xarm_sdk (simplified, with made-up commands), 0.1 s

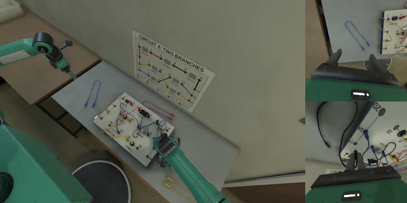R 529 -196 97, 37 33 -87, -67 74 -1, 10. L 467 423 255, 17 -5 -98, -25 -97 0, 90. Base. Camera 262 -276 898, 45 28 -84, 61 -79 6
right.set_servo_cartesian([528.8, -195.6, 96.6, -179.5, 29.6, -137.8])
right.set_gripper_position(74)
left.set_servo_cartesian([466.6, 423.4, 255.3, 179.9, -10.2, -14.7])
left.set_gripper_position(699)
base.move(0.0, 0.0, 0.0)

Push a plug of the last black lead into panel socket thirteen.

right.set_servo_cartesian([528.7, -195.7, 96.7, -179.5, 29.6, -137.8])
right.set_gripper_position(4)
left.set_servo_cartesian([466.7, 423.3, 255.3, 179.9, -10.2, -14.7])
